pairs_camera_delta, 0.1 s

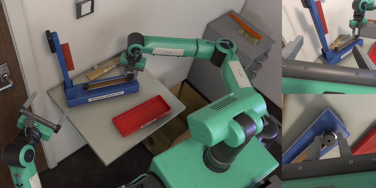R -48 -86 1456, -13 58 80, 97 26 -3, 36. L -314 34 1078, 27 -71 65, 86 47 17, 110. Base. Camera 1216, 12 -58 -80

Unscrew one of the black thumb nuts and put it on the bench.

R: position x=+0 y=+0 z=+0 rotation rx=-3.5 ry=+15.9 rz=+21.8 | L: position x=+0 y=+0 z=+0 rotation rx=+0.0 ry=-0.1 rz=+0.0 | base forward=+0 left=+0 turn_left=+0.0
